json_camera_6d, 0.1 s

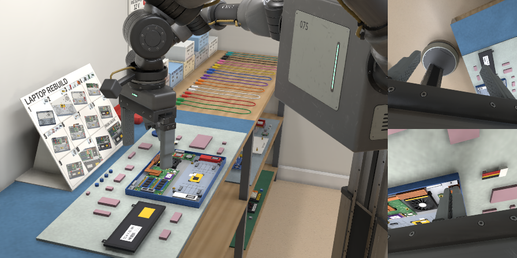R -95 48 1800, 29 92 26, 29 -34 89, 4. L -85 37 964, -4 93 37, -62 -31 72, 110. Base. Camera 766, 4 -93 -37
{"right": {"position": [-0.095, 0.048, 1.800], "rotation": [-0.914, 0.182, 0.363, 0.287, -0.345, 0.894], "gripper": 0.004}, "left": {"position": [-0.085, 0.037, 0.964], "rotation": [-0.785, 0.198, -0.587, -0.618, -0.312, 0.722], "gripper": 0.110}, "base": [0.000, 0.000, 0.000]}

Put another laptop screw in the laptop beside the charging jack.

{"right": {"position": [-0.097, 0.050, 1.801], "rotation": [-0.914, 0.182, 0.364, 0.287, -0.344, 0.894], "gripper": 0.000}, "left": {"position": [-0.085, 0.037, 0.964], "rotation": [-0.785, 0.198, -0.587, -0.618, -0.312, 0.722], "gripper": 0.110}, "base": [0.000, 0.000, 0.000]}
